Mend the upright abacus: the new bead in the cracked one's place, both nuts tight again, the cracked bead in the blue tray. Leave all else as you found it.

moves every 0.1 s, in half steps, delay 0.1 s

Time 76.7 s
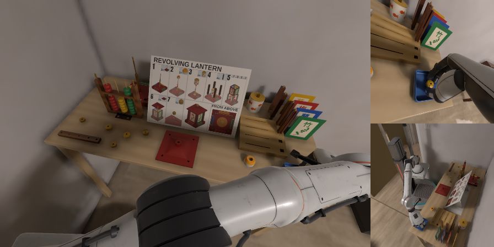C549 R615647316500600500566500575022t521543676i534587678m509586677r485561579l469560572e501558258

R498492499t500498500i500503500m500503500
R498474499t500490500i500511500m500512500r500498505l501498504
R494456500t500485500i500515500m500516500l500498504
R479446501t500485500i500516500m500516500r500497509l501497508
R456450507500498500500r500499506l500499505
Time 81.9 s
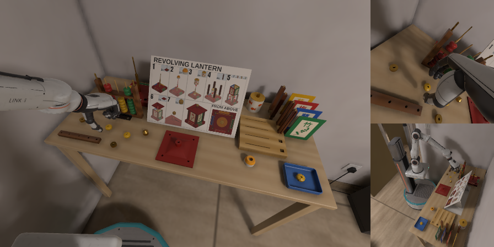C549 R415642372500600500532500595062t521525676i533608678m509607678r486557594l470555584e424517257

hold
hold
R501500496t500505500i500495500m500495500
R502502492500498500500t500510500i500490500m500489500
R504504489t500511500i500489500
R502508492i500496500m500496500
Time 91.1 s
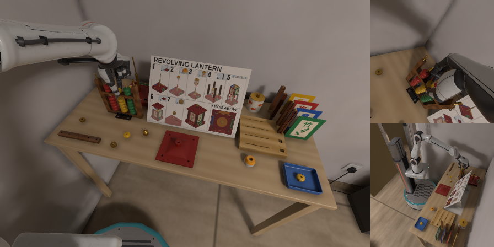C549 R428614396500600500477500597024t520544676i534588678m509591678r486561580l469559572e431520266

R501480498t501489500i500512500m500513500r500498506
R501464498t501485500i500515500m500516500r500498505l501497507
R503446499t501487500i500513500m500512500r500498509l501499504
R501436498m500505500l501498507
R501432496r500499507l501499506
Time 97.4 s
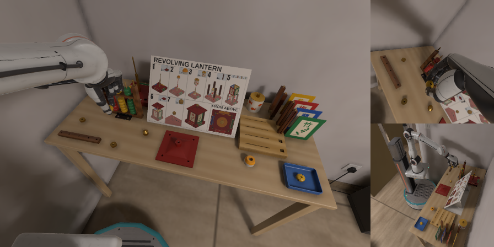C549 R429605366500600501470499595018t521545676i535585678m508585677r486560580l469559572e428514237

R493426561500506500500
R498436577500506500500
R502460585499506502500
R507486587502506501500
R508512572502504501500
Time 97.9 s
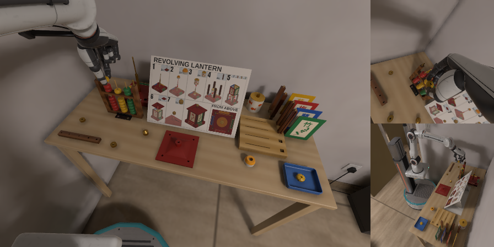C549 R428588386500600499476501597018t521545676i535585678m508585677r486560580l469559572e430516255

R505528554
R505534531504502499500
R503530511504502499500
R500518500i497490497r499501499l500501500
hold
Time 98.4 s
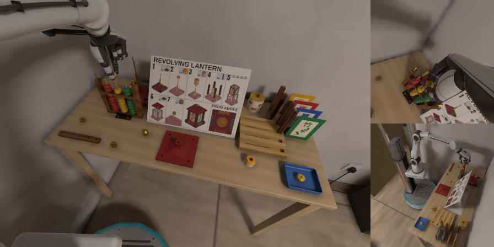C549 R429595397500600500478500598018t521545676i535585678m508585677r486560580l469559572e430519263

hold
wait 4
R501498496
hold
hold
hold
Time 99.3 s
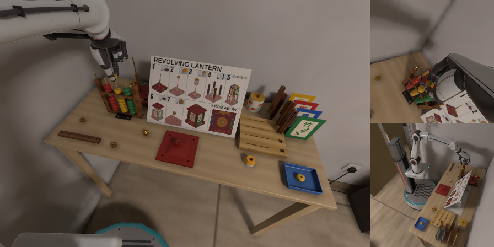C549 R429596396500600501478500598018t521545676i534585678m508584677r485561579l469560572e430518263

hold
R503500499
R503502499
R501506498
R501508496
R501510498
R501508498
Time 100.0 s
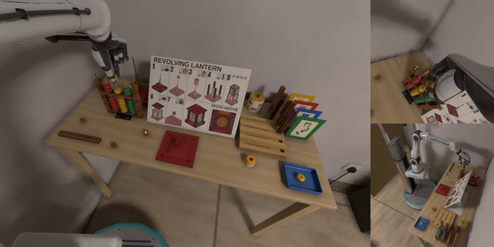C549 R429598396500600501478500598018t521545676i534585678m508584677r485561579l469560572e431518263

R501508498
R501506498
hold
hold
hold
R501512498
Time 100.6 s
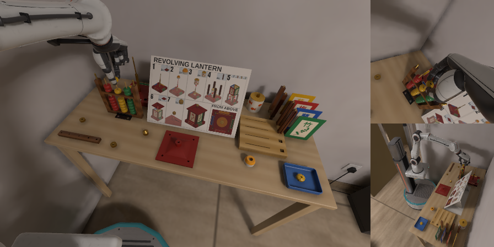C549 R429600396500600500478500598018t521545676i534585678m508584677r485561579l469560572e431519263

R501526498
R501536498
R501536498
R501530496
R501520496
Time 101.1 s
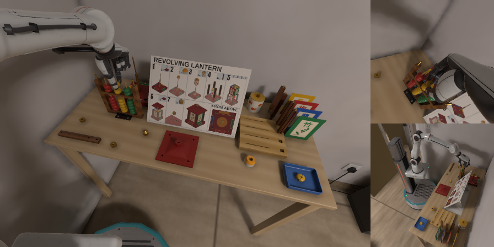C549 R429608396500600500478500598018t521545676i534585678m508584677r485561579l469560572e431519265

R501506498500500500500
R501502498
hold
hold
Rt501512497i498492497m501495498
R501498498500498500500t500504499i499497499m500498499
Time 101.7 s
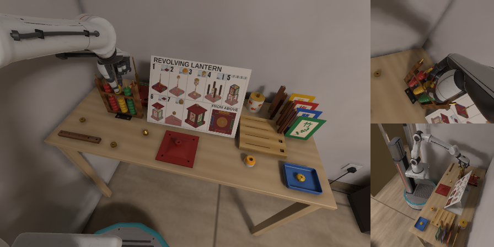C549 R429610396500600500478500598018t521545676i534585678m508584677r485561579l469560572e431519266

Rt500499500i500501500m500501500
R501498498500500500500t500499500
R501496498t500499500i500502500m500502500
R501492498t500498500i500502500m500502500
R501476498t500494500i500508500m500508500r500499502l500499502
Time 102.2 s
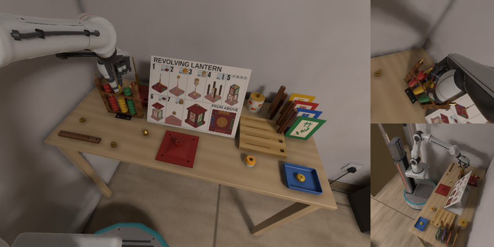C549 R429609396500600500477500597024t521542676i534588678m508587677r485561579l469560572e431519266

R501458498t500488500i500513500m500514500l501496504
R501438496t500484500i500516500m500517500r500497508l502495506
R501432496t500487500i500513500m501514500r500498505l501499506
R501440498t500493500r501496506l501500505
R499452496500502500500r501498505l501500503
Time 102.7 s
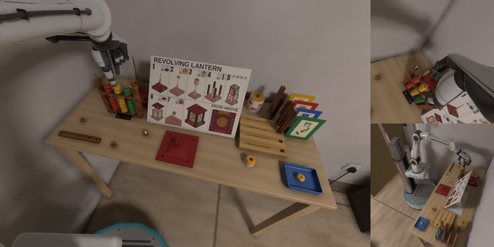C549 R429595396500600500477500597061t521525676i534607678m509607677r486557587l469556580e431518263

R489464482499504502500l500500502
R476472463500508500500r500500503l500500503
R461484439500512500500r499501502
R448494422500514500500r499501502l501500502
R441522422500516500500r500501502l501500502
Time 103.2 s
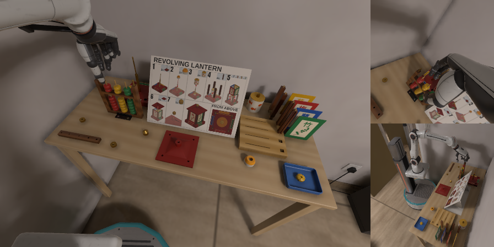C549 R421589384500600501486499599062t521524676i534608678m509608677r486556592l469556584e428515249

R439550429498518499500
R443570443498516499500
R444580452498516499500
R446586459497516501500
R447590462499516502500
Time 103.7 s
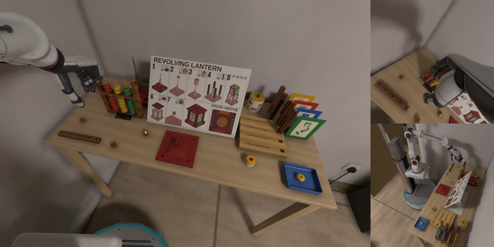C549 R405608369500600500503500600062t521524676i534608678m509608677r486557594l470556585e427514238

R449590464499516502500
R448586466499516502500
R450588467500516500500
R455582470500516500500
R464572475499512502500
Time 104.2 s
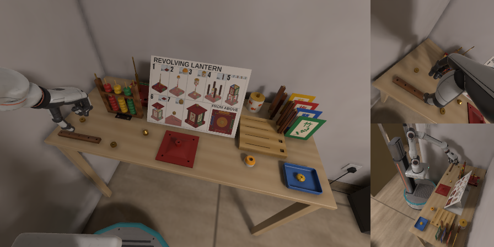C549 R392632360501600500518500598062t521524676i534608678m509608677r486557594l470556585e424515244

R476558484501508503500
R489544490
R496532494
R501514498
R501504498
